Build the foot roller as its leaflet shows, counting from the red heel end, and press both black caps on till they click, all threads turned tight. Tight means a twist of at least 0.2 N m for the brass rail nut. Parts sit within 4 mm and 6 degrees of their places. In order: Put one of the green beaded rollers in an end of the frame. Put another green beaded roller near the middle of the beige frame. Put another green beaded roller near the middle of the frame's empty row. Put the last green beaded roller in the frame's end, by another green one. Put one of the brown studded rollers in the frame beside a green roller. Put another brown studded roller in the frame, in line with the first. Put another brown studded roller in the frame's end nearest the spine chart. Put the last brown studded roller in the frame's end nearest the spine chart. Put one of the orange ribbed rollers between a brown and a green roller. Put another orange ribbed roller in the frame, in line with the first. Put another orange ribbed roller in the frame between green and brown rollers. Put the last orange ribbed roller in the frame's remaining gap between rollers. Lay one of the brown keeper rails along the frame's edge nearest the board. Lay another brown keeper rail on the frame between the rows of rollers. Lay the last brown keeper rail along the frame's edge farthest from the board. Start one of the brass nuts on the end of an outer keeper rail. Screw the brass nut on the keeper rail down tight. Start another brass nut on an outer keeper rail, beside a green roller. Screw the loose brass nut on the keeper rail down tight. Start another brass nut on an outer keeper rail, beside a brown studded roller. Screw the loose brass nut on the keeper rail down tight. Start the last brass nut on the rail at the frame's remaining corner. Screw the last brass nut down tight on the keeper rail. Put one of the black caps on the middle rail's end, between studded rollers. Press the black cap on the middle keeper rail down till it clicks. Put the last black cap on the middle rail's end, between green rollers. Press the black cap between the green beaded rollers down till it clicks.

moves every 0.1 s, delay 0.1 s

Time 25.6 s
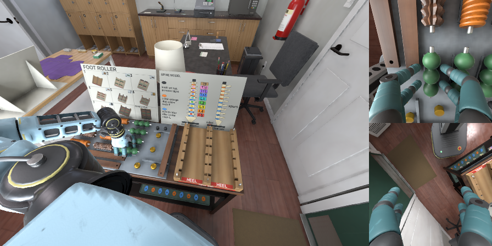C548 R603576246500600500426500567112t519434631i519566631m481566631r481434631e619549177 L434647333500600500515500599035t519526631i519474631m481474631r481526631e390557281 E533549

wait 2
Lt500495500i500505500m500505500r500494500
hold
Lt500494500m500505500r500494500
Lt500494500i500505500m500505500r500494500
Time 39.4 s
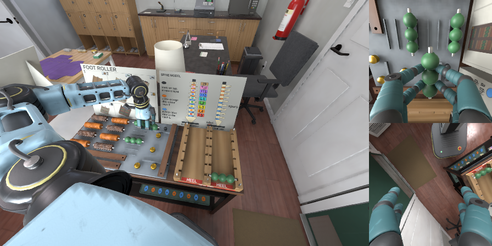C548 R603576246500600500426500567112t519434631i519566631m481566631r481434631e619549176 L467629355499600501516499599018t518516631i519482630m481482631r481517631e404558311 E533549

Re500501500 L565499481e535498535
L566499481e540496536
L566499482e545495535
L566499481
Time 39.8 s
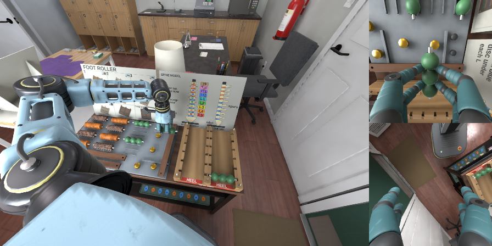C548 R603576246500600500426500567112t519434631i519566631m481566631r481434631e619549176 L487629349499600500516500599018t518516631i519482630m481482631r481517631e417557323 E533549

L565499481
L566499481
L566499481
L566499482
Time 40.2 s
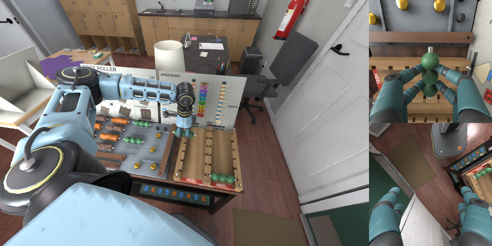C548 R603576246500600500426500567112t519434631i519566631m481566631r481434631e619549176 L512628343499600500516500599018t518516631i519482630m481482631r481517631e435557333 E533549

L566499482e561502512
L565500482e563502507
L565499481e564501503
Re500501501 L563500482
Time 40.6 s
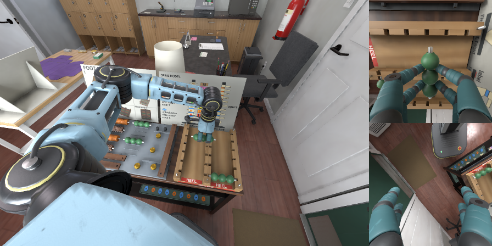C548 R603576246500600500426500567112t519434631i519566631m481566631r481434631e618549176 L534629337499600500516500599018t518516631i519482630m481482631r481517631e457558336 E533549

L555505485
L543510488
L526514492
L513513496
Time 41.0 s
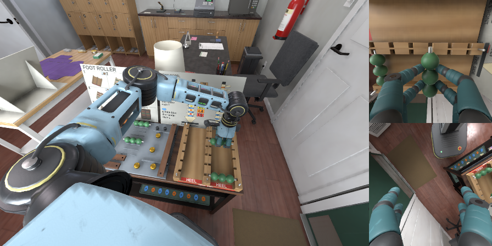C548 R603576246500600500426500567112t519434631i519566631m481566631r481434631e618549176 L548632333499600500516500599018t518516631i519482630m481482631r481517631e473559334 E533549

L504509499
L500505500
hold
hold
